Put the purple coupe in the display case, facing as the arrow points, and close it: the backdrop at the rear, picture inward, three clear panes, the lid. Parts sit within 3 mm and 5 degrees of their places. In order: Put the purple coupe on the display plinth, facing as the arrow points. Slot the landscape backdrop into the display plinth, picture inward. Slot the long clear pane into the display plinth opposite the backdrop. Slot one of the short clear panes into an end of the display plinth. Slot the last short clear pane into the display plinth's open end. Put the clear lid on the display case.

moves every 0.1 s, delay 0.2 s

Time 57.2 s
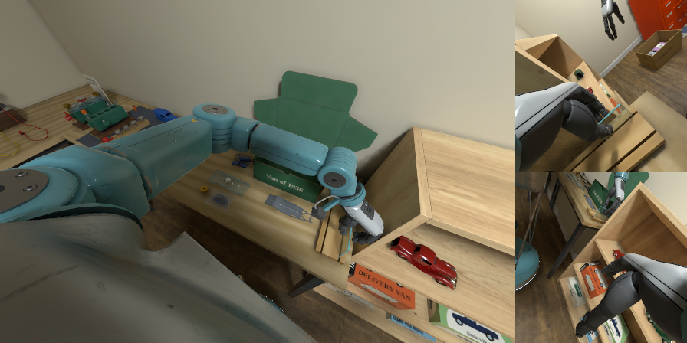C550 R605619193500600501493499600096t515488623i521606624m504606625e551582134 L560616292500600500413500549016t515469624i521438625m504438625e474561334 E535550

Lt501493500i500509499
Lt501490499m501512498
Lt501491500m501511499
Li500504500
Lt501495500i500504500
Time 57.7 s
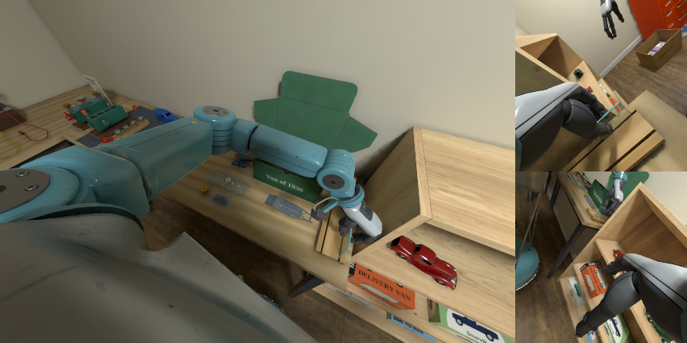C550 R605619193500600501493499600096t515488623i521606624m504606625e551582134 L560617292500600500413500549007t515464624i521444624m504439625e474561333 E535550

Lt501493498i500506499m500503499
Lt501490497i499507498
Lt501488496i499508497
Lt501486494i499508496
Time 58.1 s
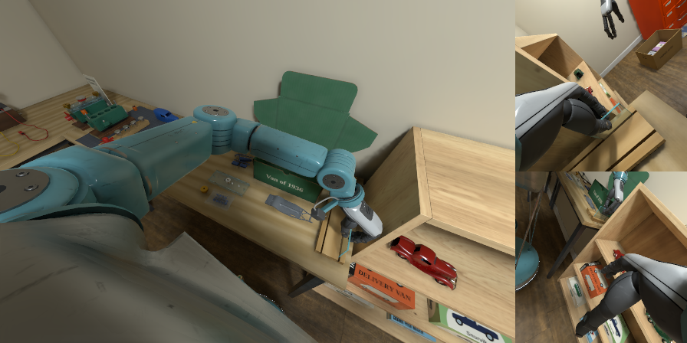C550 R605619193500600501493499600096t515488623i521606624m504606625e551582134 L560616292500600500413500549000t516461625i521447625m505447625e474561333 E535550

Lt501485493i499506497
hold
hold
L500490500e501491503
L500480500
